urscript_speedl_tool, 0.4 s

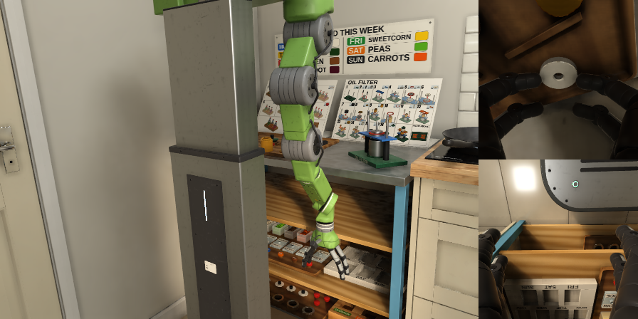R 264 733 1222, 0 100 0, -78 0 63, 126, tips 18 -74 147, 18 74 147, -18 74 147, -18 -74 147. L -171 372 1840, -11 94 32, -94 0 -34, 34, tips 18 25 130, 18 -25 130, -18 -24 130, -18 24 130. Base. Camera 1247, -1 25 97, 100 6 0

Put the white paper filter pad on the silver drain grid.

speedl(in_tool([0.000, 0.000, 0.000, 0.00, 0.00, 0.00]), a=5) # right
rq_move(0) # right
set_thumb([0.000, 0.000, 0.000]) # right
set_index([0.000, 0.000, 0.000]) # right
set_middle([0.000, 0.000, 0.000]) # right
set_ring([0.000, 0.000, 0.000]) # right
speedl(in_tool([-0.002, 0.001, -0.006, 0.00, 0.00, 0.00]), a=5) # left
rq_move(196) # left
set_thumb([0.000, -0.004, 0.000]) # left
set_index([0.000, 0.002, 0.001]) # left
set_middle([0.000, 0.005, 0.000]) # left
set_ring([0.000, -0.004, 0.000]) # left
set_base([0.000, 0.000, 0.000])
